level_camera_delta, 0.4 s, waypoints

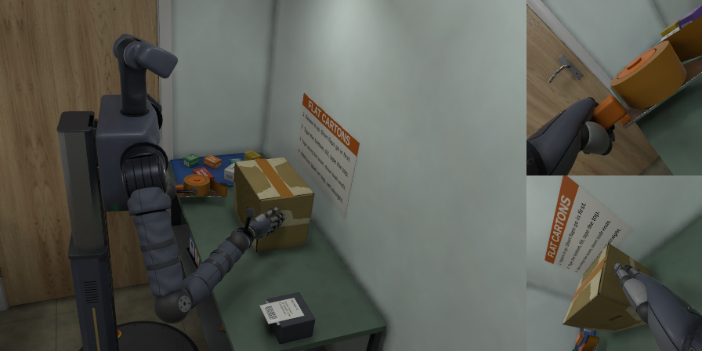R 46 953 1412, -25 2 97, 94 25 24, 30, tips 56 104 74, 26 143 97, 5 153 102, -18 145 97, -40 124 84. L -294 1130 1721, -8 92 38, 13 38 -91, 0, tips 14 -60 102, 20 -38 77, 4 -34 75, -6 -29 73, -18 -29 74. Base. Camera 1153, 4 50 87, 100 -8 0

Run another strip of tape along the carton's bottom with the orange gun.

R500500500500500500499t501500500i500500500m500500500r500499501l500500501 L500514503504502499500t498480480i500501494m501501496r501499496l502501496 B500500500
